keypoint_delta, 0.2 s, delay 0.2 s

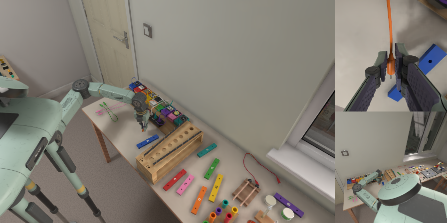R -163 1046 927, 2 100 4, 94 -1 -33, 11. Base. Camera 1108, -1 70 72, 100 1 0

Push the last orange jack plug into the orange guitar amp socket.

R489428552525493542513493540 B500500500
